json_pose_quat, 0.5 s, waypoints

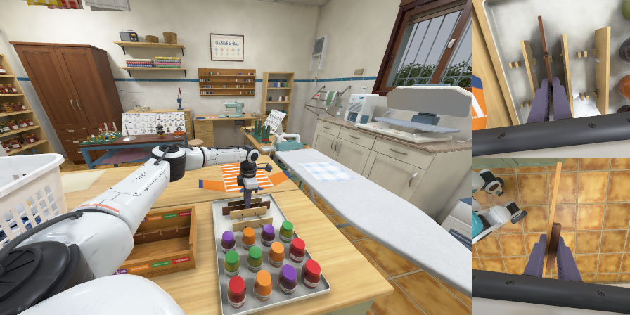R 339 -300 296, 0 -1 -100, 73 -69 0, 19. L 562 434 39, 0 0 -100, -55 -84 0, 7. Base. Head 46 25. Camera 135 66 540, 63 65 -42, 72 -70 0
{"right": {"position": [0.339, -0.300, 0.296], "rotation": [0.002, 0.918, 0.396, -0.001], "gripper": 0.019}, "left": {"position": [0.562, 0.434, 0.039], "rotation": [0.001, 0.959, -0.285, -0.002], "gripper": 0.007}, "base": [0.000, 0.000, 0.000], "head": [0.798, 0.429]}

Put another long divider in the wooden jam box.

{"right": {"gripper": 0.000}, "left": {"position": [0.562, 0.434, 0.056], "rotation": [0.000, 0.959, -0.285, -0.001], "gripper": 0.000}, "head": [0.795, 0.430]}
